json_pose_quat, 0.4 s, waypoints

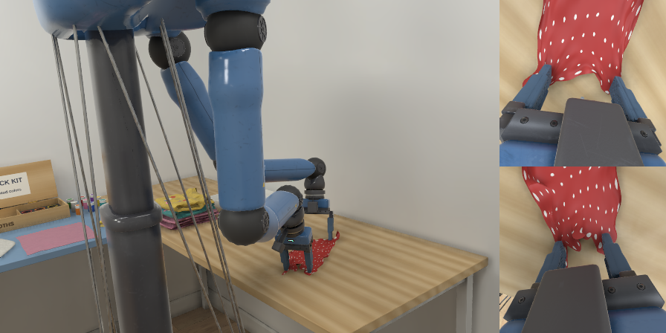R 328 21 816, 20 19 -96, 68 -73 0, 57. L 498 189 816, -18 -19 -97, -73 69 0, 91. Base. Camera -304 -1041 1368, 42 88 -20, 89 -44 -7
{"right": {"position": [0.328, 0.021, 0.816], "rotation": [0.053, -0.921, -0.363, -0.131], "gripper": 0.057}, "left": {"position": [0.498, 0.189, 0.816], "rotation": [0.120, 0.393, -0.910, 0.052], "gripper": 0.091}, "base": [0.000, 0.000, 0.000]}

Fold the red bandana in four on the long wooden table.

{"right": {"position": [0.327, 0.017, 0.811], "rotation": [0.050, -0.924, -0.357, -0.127], "gripper": 0.071}, "left": {"position": [0.497, 0.189, 0.812], "rotation": [0.121, 0.393, -0.910, 0.053], "gripper": 0.092}}
